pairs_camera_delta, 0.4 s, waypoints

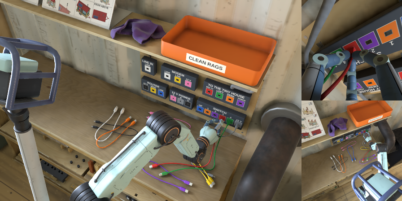R 347 111 1543, 60 -55 58, -39 -84 -39, 7, tips 0 -12 145, 9 5 144, -11 6 145. Base. Camera 1298, 0 -72 -70

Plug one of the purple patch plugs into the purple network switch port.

position x=-29 y=+22 z=-26 rotation rx=+1.4 ry=+0.3 rz=+1.2 grip=+24 thumb thumb_x=+0 thumb_y=-12 thumb_z=+2 index index_x=+11 index_y=+7 index_z=+2 middle middle_x=-9 middle_y=+5 middle_z=+1 | base forward=+0 left=+0 turn_left=+0.0
